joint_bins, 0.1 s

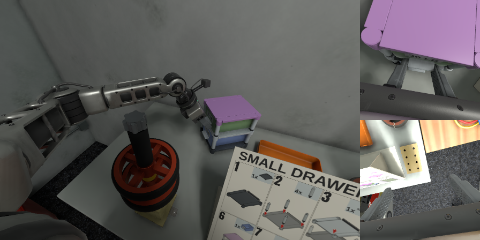R joints 26 113 -13 99 113 -100 3, 299 -501 319, 0 0 -100, 0 -100 0, 110. L joints 70 43 -75 91 -98 56 -10, 553 118 116, 34 -47 -81, -81 -58 0, 45. Torso joints 363. Base. Head 24 40. Camera 117 35 486, 70 31 -64, 41 -91 0

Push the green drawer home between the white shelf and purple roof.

128 128 128 128 128 128 128 255 128 128 128 128 128 128 128 82 128 128 128 128 128 128
